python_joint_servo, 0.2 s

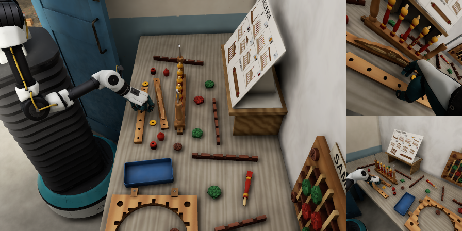R joints -15 19 107 -7 -64 48, 362 -372 38, 1 2 -100, 81 -59 -1, 48, tips 15 16 125, 24 79 125, 6 79 126, -10 41 65, -22 39 59. Torso joints 448. Base. Camera 13 -1303 1024, 33 60 -73, 84 -54 -6
arm.servo_j([-0.254, 0.328, 1.864, -0.124, -1.116, 0.833])
arm.gripper.move(0.048)
arm.move_thumb(0.015, 0.016, 0.125)
arm.move_index(0.024, 0.079, 0.125)
arm.move_middle(0.006, 0.079, 0.126)
arm.move_ring(-0.010, 0.041, 0.065)
arm.move_little(-0.022, 0.039, 0.059)
torso.move(0.448)
base.move(0.000, 0.000, 0.000)

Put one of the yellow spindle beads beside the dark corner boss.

arm.servo_j([-0.169, 0.363, 1.923, -0.096, -1.286, 0.854])
arm.gripper.move(0.047)
arm.move_index(0.024, 0.078, 0.125)
arm.move_middle(0.006, 0.077, 0.126)
arm.move_ring(-0.010, 0.040, 0.066)
arm.move_little(-0.021, 0.039, 0.059)
